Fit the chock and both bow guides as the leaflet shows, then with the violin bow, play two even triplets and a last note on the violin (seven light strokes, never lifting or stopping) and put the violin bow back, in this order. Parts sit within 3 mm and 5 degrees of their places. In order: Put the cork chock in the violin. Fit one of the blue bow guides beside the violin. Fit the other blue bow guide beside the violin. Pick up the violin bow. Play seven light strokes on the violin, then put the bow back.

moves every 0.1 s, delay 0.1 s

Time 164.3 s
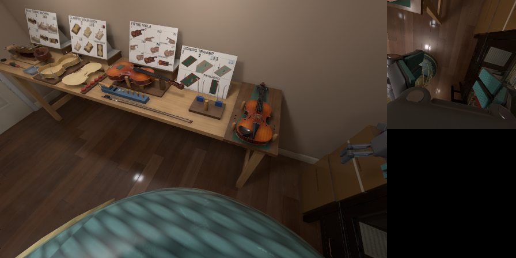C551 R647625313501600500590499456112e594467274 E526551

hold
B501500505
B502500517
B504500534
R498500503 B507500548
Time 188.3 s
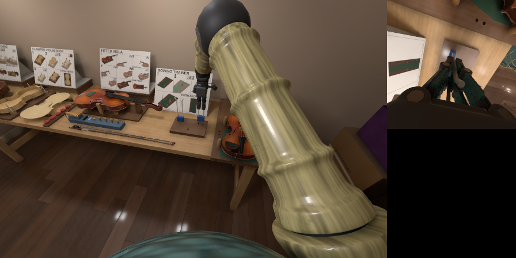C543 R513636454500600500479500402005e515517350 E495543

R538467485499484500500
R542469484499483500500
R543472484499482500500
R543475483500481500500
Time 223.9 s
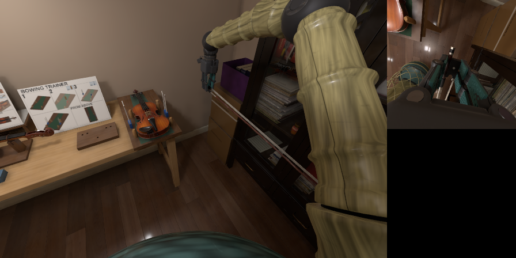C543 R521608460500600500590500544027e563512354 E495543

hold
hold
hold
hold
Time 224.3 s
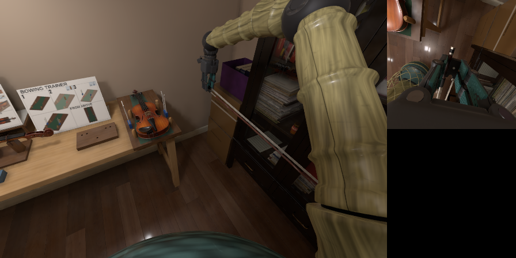C543 R521608460500600500590500544027e563512354 E495543

R500499499
B500500500
R501500504500502502500
R503500509500504505500
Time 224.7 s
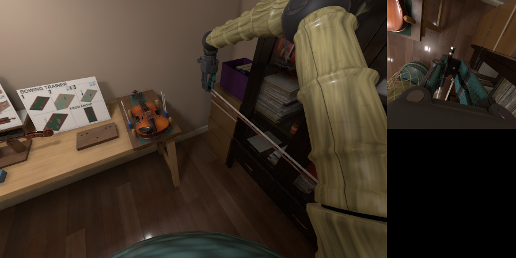C543 R521608460500600500590500543027e563512354 E495543

R506501514499506508500
R507502518499508511500
R507501521500510513500
R507500521500511514500
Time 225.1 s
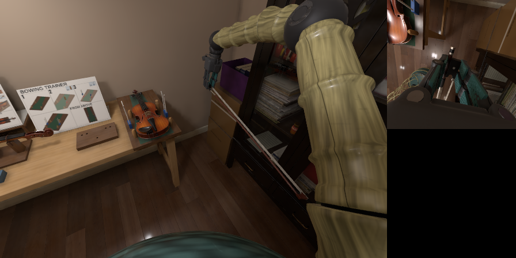C543 R524608467486599500593513533027e567518356 E495543

R506500520500512515500
R504501519500512515500
R503501519501512515500
R502500518501511515500
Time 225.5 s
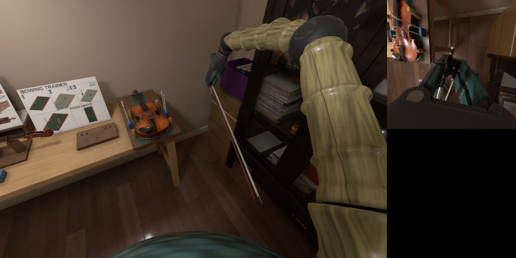C543 R526609476465593505593534516027e575527359 E495543

R502500517501511515500
R501500517501512515500
R501500517502512515500
R499500517503511515500
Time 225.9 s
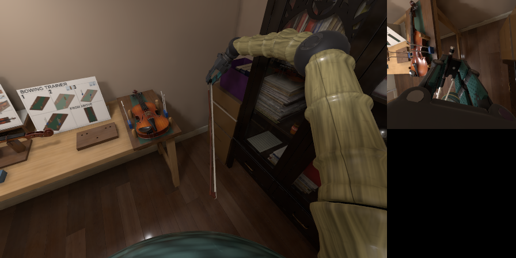C543 R527609484447583515584554501027e583535360 E495543

R499499517503511515500
R498500517503512515500
R498499517503512514500
R498499516504511514500
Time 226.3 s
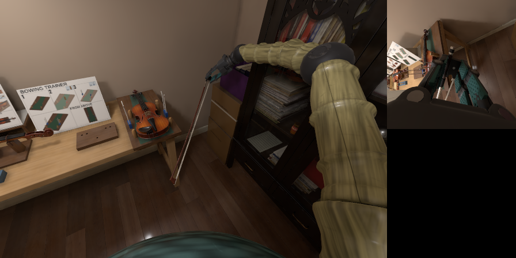C543 R527609493433567531568573489027e592543360 E495543

R499497517505511514500
R499498517506512514500
R498498517507512514500
R498497517507512513500
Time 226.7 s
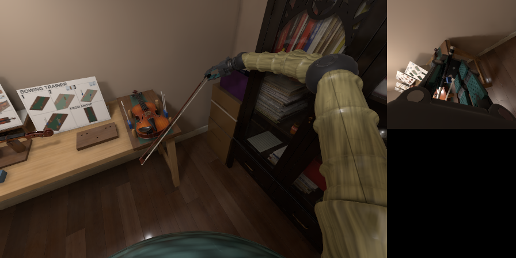C543 R527609500428552547552584485027e597548360 E495543

R499496517507512513500
R499496516507512512500
R501495516508513512500
R501494516509513511500
